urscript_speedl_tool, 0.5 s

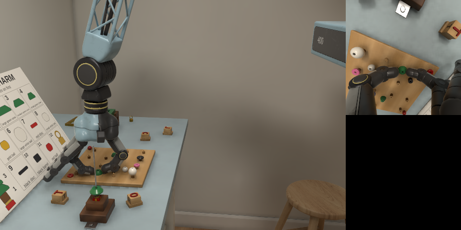R -205 444 852, -5 100 -2, -96 -5 -27, 15, tips 0 -23 158, 30 125 157, 0 16 161, -30 119 162. Base. Camera 1261, 0 31 95, 100 0 0

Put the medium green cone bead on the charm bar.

speedl(in_tool([0.000, 0.000, 0.001, 0.00, 0.00, 0.00]), a=5)
rq_move(254)
set_thumb([0.000, 0.000, -0.001])
set_index([0.000, -0.020, 0.015])
set_middle([0.000, -0.002, -0.001])
set_ring([0.000, -0.009, 0.009])
set_base([0.000, 0.000, 0.000])
